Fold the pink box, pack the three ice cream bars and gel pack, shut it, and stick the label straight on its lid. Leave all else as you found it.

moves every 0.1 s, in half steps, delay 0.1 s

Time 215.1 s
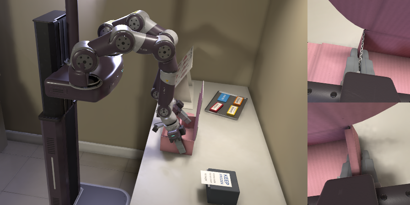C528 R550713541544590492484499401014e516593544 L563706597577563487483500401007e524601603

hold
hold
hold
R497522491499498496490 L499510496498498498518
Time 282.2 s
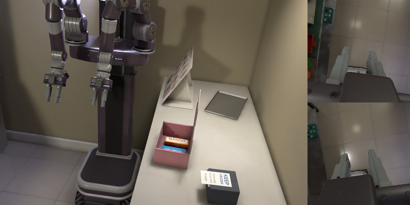C528 R389684585493587452401500514035e393565612 L447678573492588453401500517034e463561615

hold
hold
hold
L502498502 B501499504
B503496510
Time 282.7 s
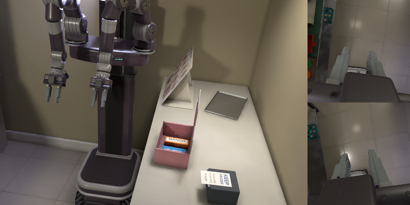C528 R390684585493587452401500514035e393565612 L447678573492588453401500517034e463561615

B506493517
B508491524
B510489531
B512486537
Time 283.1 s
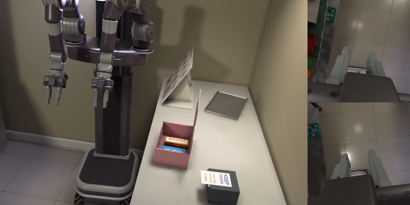C528 R392684578497587452400500507035e394565605 L451678570495588453400500510034e464561613

B514484543
B516482549
B518480555
B520478560
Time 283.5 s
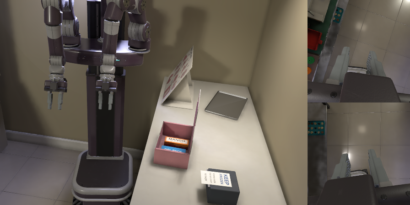C528 R398684566503587451400500494035e396565595 L457678566501588452400500497034e464561611

B522476565
B524475569
B525474572
B525473575
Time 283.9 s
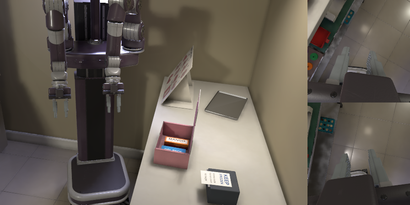C528 R411684549513587453403500474035e403565578 L469678560511588454403500477034e467561606

B526472578
B528471581
B528471582
B528471583
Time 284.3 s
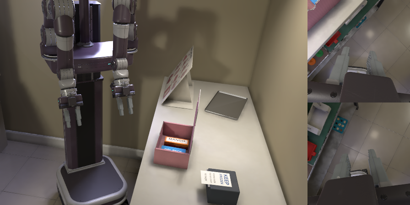C528 R433684530525587458414500449035e420565554 L486678557523588458412500452034e472561600

B529470584
B529470584
B528470583
B527471581
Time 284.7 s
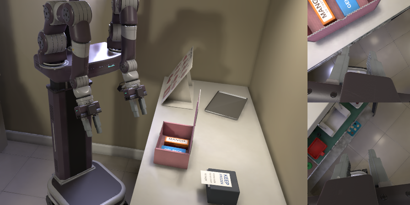C528 R458684519535587466430500429035e439565538 L502678558533588466428500431034e478561596

B527472579
B527473577
B525474574
B524474571
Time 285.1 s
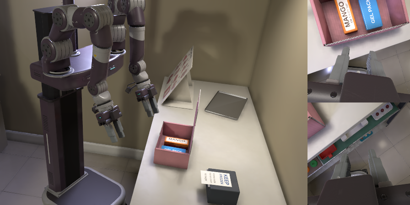C528 R480684515541587474446500416035e454565531 L515678562539588473444500417034e483561595

B522476567
B521478562
B519479557
B517481551
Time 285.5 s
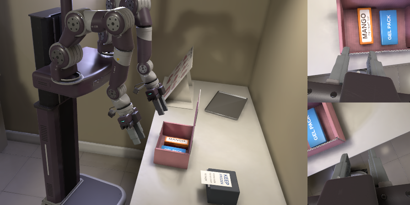C528 R502684515545587483464500407035e474565525 L526678568544588481461500408034e488561594

B515483546
B513485540
B511487534
B509490527
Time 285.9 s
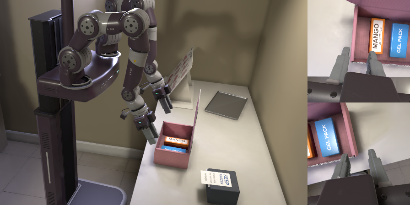C528 R516684518547587489477500403035e488565524 L533678574546588488474500403034e492561594

B507492521
B505495514
B502498507
hold
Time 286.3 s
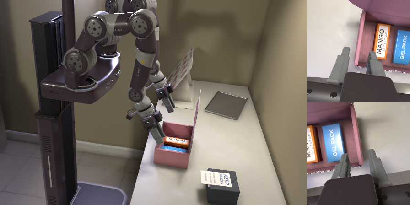C528 R522685519548587492483500401035e494565524 L536678576547588490480500402034e494561594

hold
hold
hold
R504504499502500500500 L502500502498500500488
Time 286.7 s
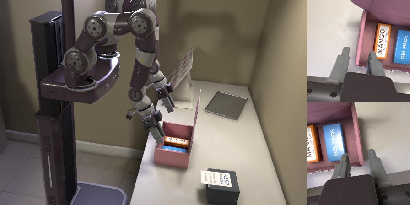C528 R521684520548587492483500401035e494565524 L535678577547588490480500402034e494561594

R530524493508500501500 L506508515487498496500
R553548488512500502497 L510518526473494493486
R550560490 L516522527461496502500
R539562496498500502500 L520522524458502511495
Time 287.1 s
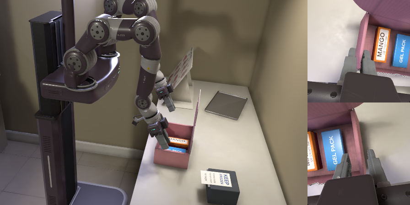C528 R531694517547588497483506402032e500573520 L538682581548584476482483403013e496566603

R531564499491500503500 L520520524456504519500
R527564498491502503500 L523520522456506523495
R516556501 L532522517458508523500
R506548501498500500488 L543524511460508522500
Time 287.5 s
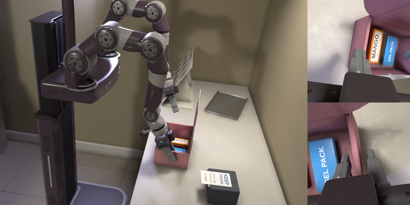C528 R537708517545589492482501402032e506587522 L545687585534579449484451414000e511574618

R500534500 L554526505465506519500
R498520500498500500468 L565524499471506514500
L579518491482504509500
L588510482491502505500
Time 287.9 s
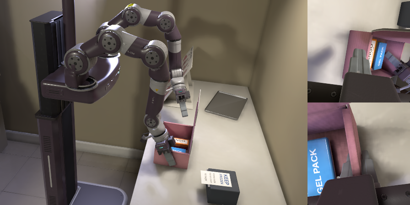C528 R537712517545589492482500402013e507592522 L557692585523570433487434426000e520585625

L591500476
L583490475
L551468474
L516450474
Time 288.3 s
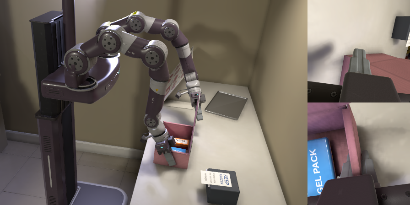C528 R537712517545589492482500402013e507592522 L575692580521569431487431428000e526594624

L476456486
L443472499
L426486506
L422494503
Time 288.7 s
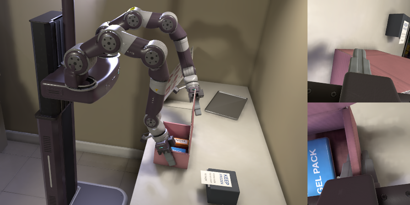C528 R537712517545589492482500402013e507592522 L568684578523569431487432428000e523585622

L425496490
L431498475
L443500454
L459500441
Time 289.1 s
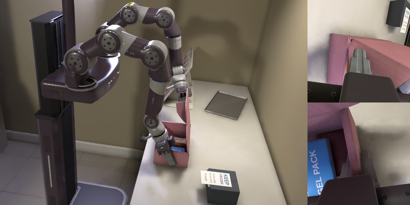C528 R537712518545589494485501401013e507592521 L553684575523569431488432428000e519579620

L485504433
L511508433
L535510445
L551510462
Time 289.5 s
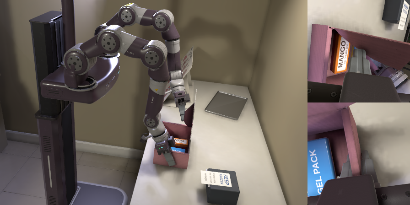C528 R537712517544589492482500402013e507592522 L553685560522569431487432428000e517582608

L540506480
L526502492
L519500497
L516498499
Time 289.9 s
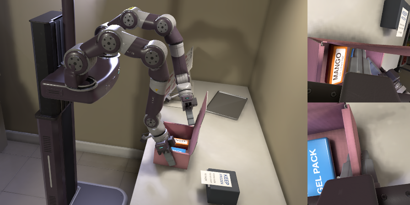C528 R537712517544589491481500402013e507592522 L560686557522569431487432428000e519585607

L510500500
hold
L502498498
hold
R498506502500496500513 L496496499
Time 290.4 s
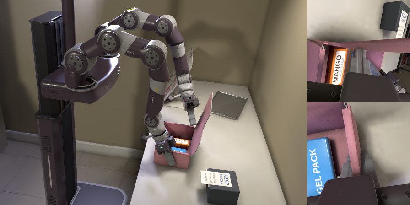C528 R537712517544589491481500402013e507592523 L561687557522569431487432428000e520585607

R498510500500498500500 L471494505
R498514498500500500500 L445492513500502498500
R498514498500500498500 L431490523
R500516498 L430492529
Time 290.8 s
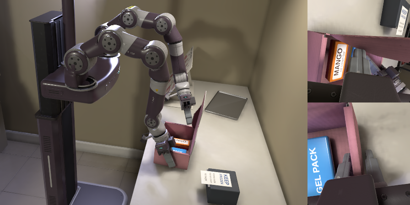C528 R537713517543590491481500402026e507592522 L556686559522569431487432428000e518583608

R500518498 L431496537
R500520498499500496504 L436502544502502500510
L462506534517500495509
R498514498501500496500 L491512519534498487512
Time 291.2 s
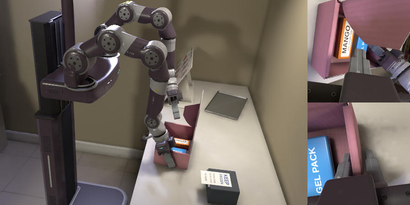C528 R537713517543590491481500402030e507593522 L541685568522569431486432428005e514578612

R490486496507500495500 L500514510543496485500
R480454497511500492500 L502512511545496483510
R474426498513500492500 L500508514543496483500
R471420501515500494495 L497508516543496483509
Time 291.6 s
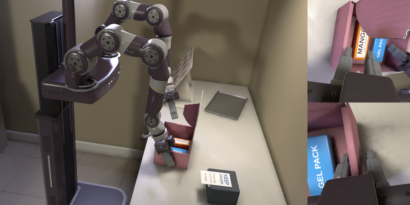C528 R534707516544590497481506402030e504584519 L541688571534584456481461410026e505573603

R477432494521498497500 L497510516543496483500
R486446486527498498484 L498514514541496484500
R495462471537498498500 L509532506532496491500
R501474458547496498487 L520556499519498497500
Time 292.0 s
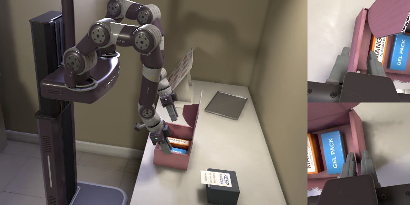C528 R530695515546589509482519404013e498574512 L541690574544588480480487403035e499574597

R502480452553496501500 L527566494512500500500
R504484452553496501500 L527566494510500500496
R530500464547496500500 L514558498
R564516478537496498500 L504550501502500500487
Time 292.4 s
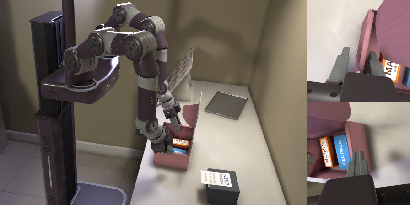C528 R532690505546579541484553417000e493577490 L547703572544589490481499402033e505586590

R585518486523498498500 L501536504
R595512487512500498500 L501526504500500500480
R595502491504500499500
R588492494 L495510503
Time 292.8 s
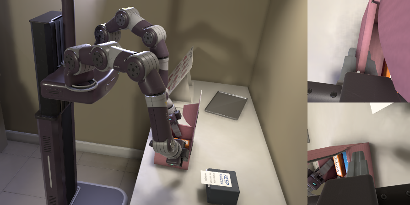C528 R552694500545569557486568428000e499595488 L548711572544589491481500402014e507593588

R562470506
R529450519
R486454522
R450470522
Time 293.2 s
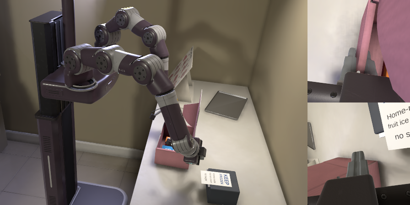C528 R562688501545569557486568428000e502593491 L548711572544589490481499402013e507593589

R432486521
R425494524
R430496533
R442496545
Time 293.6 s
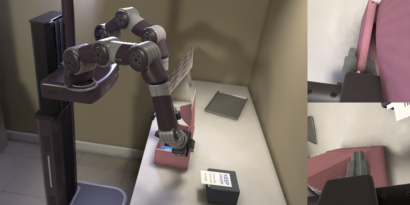C528 R548685507546569556486568428000e497581491 L548711571544589490479500402013e507594589

R460500560
R480502572
R508504572
R534506562
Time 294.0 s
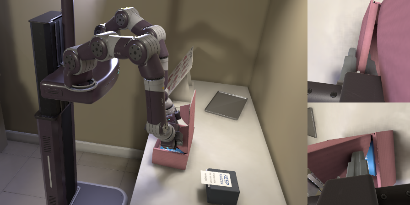C528 R541685517546569556486568428000e498578495 L548711572544589490479500402014e507594589

R552510543
R561510522
R547508508
R529502499
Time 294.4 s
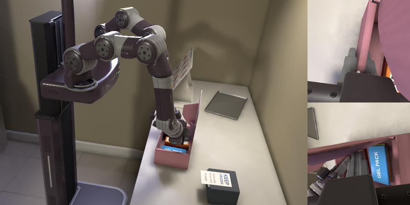C528 R552687527545569556486568428000e504583503 L548711572545589491481500402013e507594588

R519498497
R514498498
R484496501
R449492504
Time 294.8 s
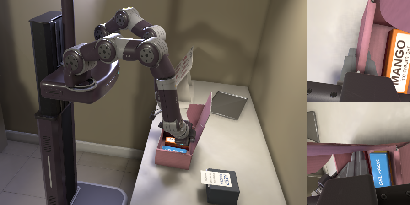C528 R555687526545569557486568428000e505584504 L548711572545589491481500402013e507594588

R429492502
R421494497
R419496489
R420498481
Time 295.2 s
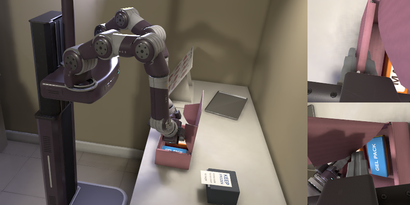C528 R542686526546569556486568428000e501579500 L548711572545589491481500402013e507594588

R445498487
hold
hold
hold
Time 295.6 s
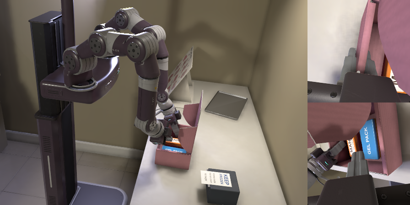C528 R531685523546569556486568428000e496577495 L548711572545589491481500402013e507594588

hold
hold
hold
R498486498486478484510
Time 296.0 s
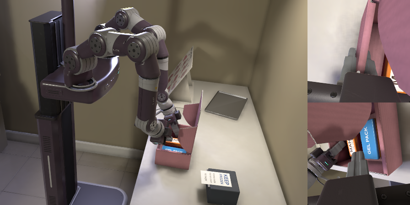C528 R531686523545569557486568428000e496577495 L548711572545589491481500402013e507594588

R497472495473454469515
R497466495467446464500
R498464498466446462508
R500466498468448462500
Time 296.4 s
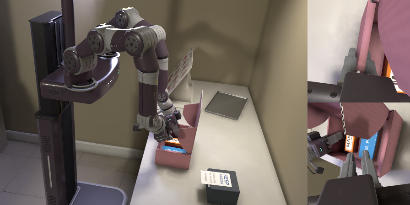C528 R530680522542570557525552418023e494573496 L548711572545589491481500402013e507594588

R499466496467448464507
R499466496467446464500
R498466498467446464508
R498468498467446464500
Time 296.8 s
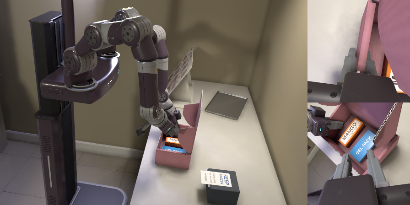C528 R530672520539573556572514432038e490563499 L548711572545589491481500402013e507594588

R499466496469448465508
R500464498469450467500
R506462501471452469509
R515456507473460477500
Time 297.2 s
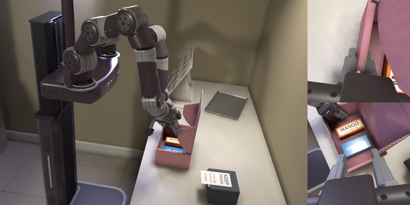C528 R530665519537576553590483461055e487558502 L548711572545589491481500402013e507594588

R526450512478470486512
R539440523483482495500
R548432528485492504511
R553428533489498508500
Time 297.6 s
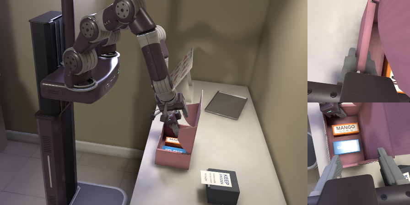C528 R537653522534581548594471483078e484550510 L548711572545589491481500402013e507594588

R559426534490502511512
R561426534490504513500
R559434536490504513496
R556472540
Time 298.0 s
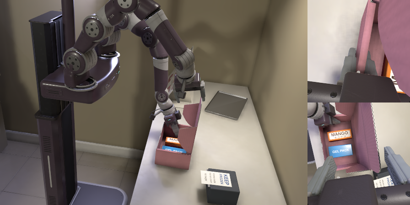C528 R550637529527588540596477484088e483544520 L548711572545589491481500402013e507594588

R550514541499502504482
R535542532503502505500
R519554519505500507477
R507564509504500511500
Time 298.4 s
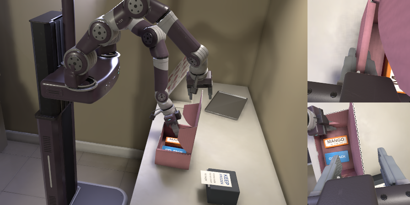C528 R560641537523589539597482483054e490548525 L548711572545589491481500402013e507594588

R501566504504500511469
R500544502507500509500
R498516500507500507500
R496502499503500494500
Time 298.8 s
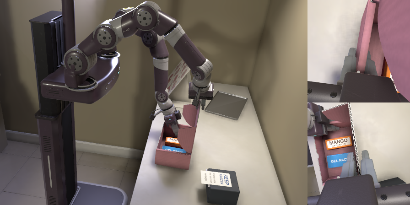C528 R561652538515589543598491484013e498558523 L548711572545589491481500402013e507594588

R493500503497500481500
R489500506496502465500
R485500508494500450500
R483502503490500448500
